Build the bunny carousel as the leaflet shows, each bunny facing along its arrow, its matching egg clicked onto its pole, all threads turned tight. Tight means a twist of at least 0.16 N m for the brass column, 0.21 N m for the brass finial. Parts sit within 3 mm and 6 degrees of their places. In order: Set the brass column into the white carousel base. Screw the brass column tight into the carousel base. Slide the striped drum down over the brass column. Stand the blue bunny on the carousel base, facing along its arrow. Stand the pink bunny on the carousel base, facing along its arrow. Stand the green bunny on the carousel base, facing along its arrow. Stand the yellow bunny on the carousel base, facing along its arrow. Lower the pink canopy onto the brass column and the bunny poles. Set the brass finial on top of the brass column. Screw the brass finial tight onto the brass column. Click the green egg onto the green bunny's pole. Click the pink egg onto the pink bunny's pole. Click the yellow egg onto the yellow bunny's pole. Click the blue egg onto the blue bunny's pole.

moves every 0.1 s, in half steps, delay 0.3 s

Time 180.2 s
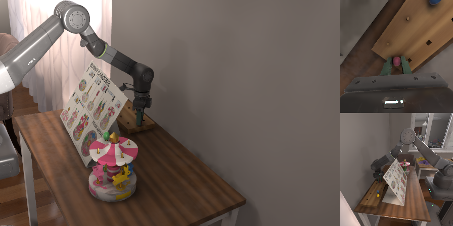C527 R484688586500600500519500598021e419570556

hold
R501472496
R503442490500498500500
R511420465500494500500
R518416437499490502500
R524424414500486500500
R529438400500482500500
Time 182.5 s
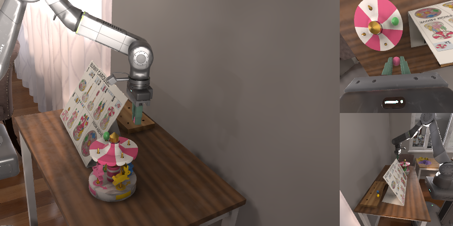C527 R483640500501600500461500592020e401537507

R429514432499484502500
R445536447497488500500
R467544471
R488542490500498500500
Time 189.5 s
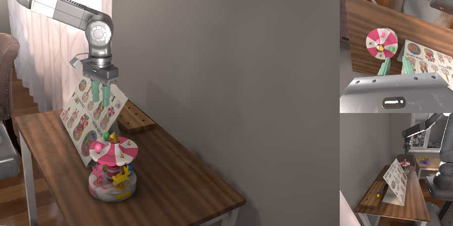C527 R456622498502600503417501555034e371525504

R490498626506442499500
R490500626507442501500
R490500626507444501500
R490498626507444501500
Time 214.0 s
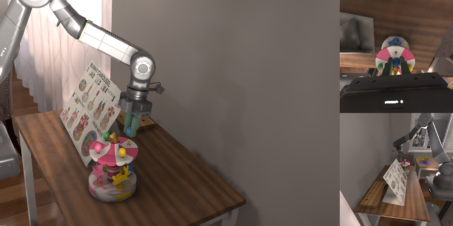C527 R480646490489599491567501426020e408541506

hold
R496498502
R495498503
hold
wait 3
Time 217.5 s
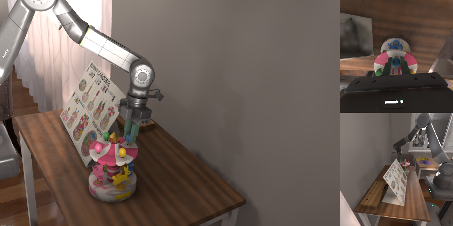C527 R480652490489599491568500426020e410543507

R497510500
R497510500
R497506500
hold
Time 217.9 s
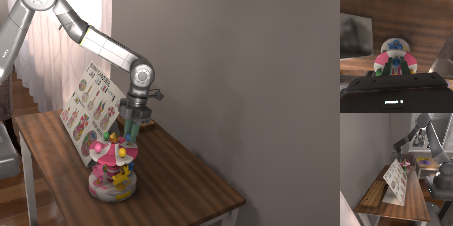C527 R480653490489599491568500426020e410543507

hold
hold
R496498502500500500514
hold
R497498500
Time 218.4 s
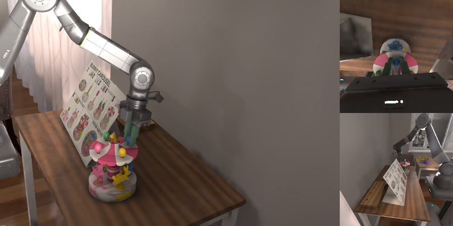C527 R480654490489599491568500426020e411543507

hold
hold
hold
hold
hold
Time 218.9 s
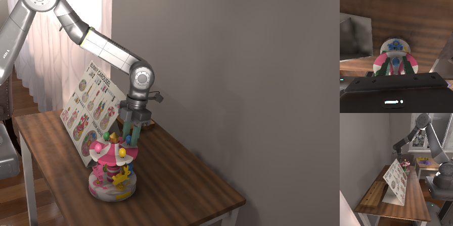C527 R480654490489599491568500426034e411543507

R497470500
R494442501498500499503
R486426501
R473426501500500500510
R450426501
R429430502500500500509
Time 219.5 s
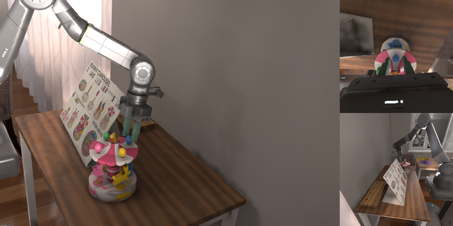C527 R480648490489599490568500426034e408541506

R412434503
R405440503500500500509
R403444502
R405446503500500503506
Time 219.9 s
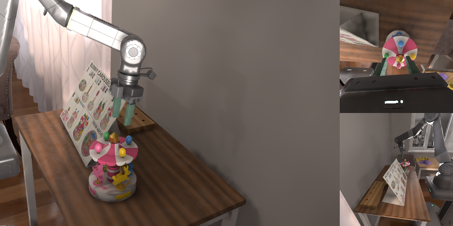C527 R471633491490599490568500426053e394533506

R418454503
R433462503
R458476502
R476486501
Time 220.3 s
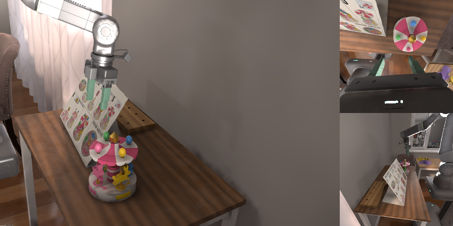C527 R450621491490599490568500426068e372525504

hold
R497498500
hold
hold
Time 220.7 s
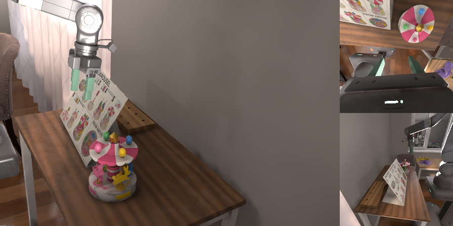C527 R440615491489599490568500426068e361523504

hold
hold
R500500500
hold
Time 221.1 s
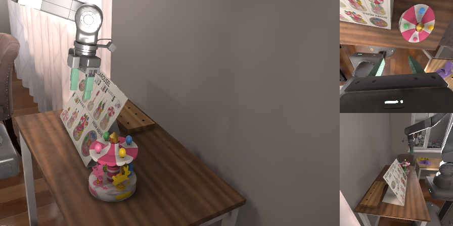C527 R440615491489599490568500426068e361523503

R500500500
hold
hold
hold
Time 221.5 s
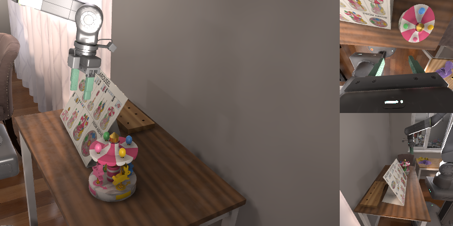C527 R440615491489599490568501426068e361523503

done
